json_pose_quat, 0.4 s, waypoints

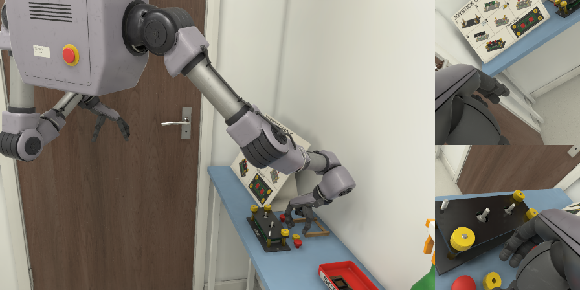R 343 -535 848, -1 -1 -100, 39 92 -1, 34, tips 14 22 124, 23 71 125, 5 72 125, -11 41 66, -27 38 59. L 320 190 1018, 0 0 -100, -70 72 0, 96, tips 15 12 123, 26 -105 124, 5 -106 125, -16 -106 122, -40 -102 103. Base. Camera -721 -684 1484, 87 37 -34, 41 -91 6
{"right": {"position": [0.343, -0.535, 0.848], "rotation": [0.003, -0.198, -0.980, 0.003], "gripper": 0.034, "thumb": [0.014, 0.022, 0.124], "index": [0.023, 0.071, 0.125], "middle": [0.005, 0.072, 0.125], "ring": [-0.011, 0.041, 0.066], "little": [-0.027, 0.038, 0.059]}, "left": {"position": [0.320, 0.190, 1.018], "rotation": [0.001, 0.376, -0.927, 0.002], "gripper": 0.096, "thumb": [0.015, 0.012, 0.123], "index": [0.026, -0.105, 0.124], "middle": [0.005, -0.106, 0.125], "ring": [-0.016, -0.106, 0.122], "little": [-0.040, -0.102, 0.103]}, "base": [0.000, 0.000, 0.000]}

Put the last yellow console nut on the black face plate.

{"right": {"position": [0.344, -0.535, 0.817], "rotation": [0.003, -0.199, -0.980, 0.004], "gripper": 0.035, "index": [0.022, 0.072, 0.125], "middle": [0.005, 0.072, 0.126], "ring": [-0.012, 0.040, 0.066]}, "left": {"position": [0.320, 0.190, 1.019], "rotation": [0.002, 0.382, -0.924, 0.000]}}
